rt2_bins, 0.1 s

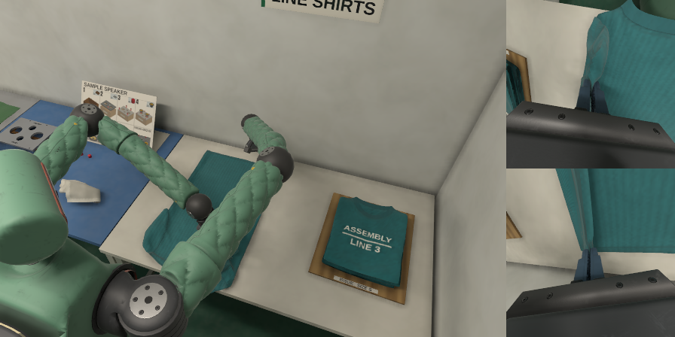R 1015 -218 854, 0 -40 -92, 1 92 -40, 3. L 514 -212 880, 0 -40 -91, 1 91 -40, 5. Base. Camera -169 -562 2059, 66 23 -72, 33 -94 0

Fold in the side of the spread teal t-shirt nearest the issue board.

0 128 134 123 121 128 129 250 128 136 121 121 129 128 245 128 128 128
